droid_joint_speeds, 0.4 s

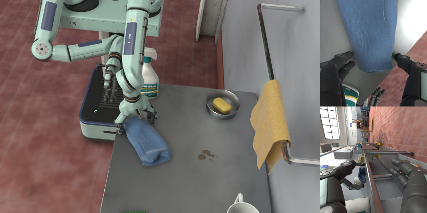R joints 28 118 45 122 32 -150 154, 536 56 876, 98 -1 -21, -21 0 -98, 96, tips 0 -60 177, 15 59 178, -15 59 178. L joints -15 64 -26 65 -18 68 107, 724 209 908, -5 6 -100, 54 -84 -8, 113, tips 0 69 177, 15 -67 178, -15 -67 178. Torso joints 584. Camera 1562 323 2033, -64 -2 -77, -8 100 5

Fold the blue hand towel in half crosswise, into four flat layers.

[0.00, 0.00, 0.00, 0.00, 0.00, 0.00, 0.00, 0.36, 0.000, 0.000, 0.000, 0.000, 0.000, 0.000, 0.000, 0.000, 0.000, -0.03, -0.05, -0.01, 0.02, -0.02, 0.04, -0.01, 0.25, 0.000, 0.000, 0.000, 0.000, 0.000, 0.000, 0.000, 0.000, 0.000, 0.000]
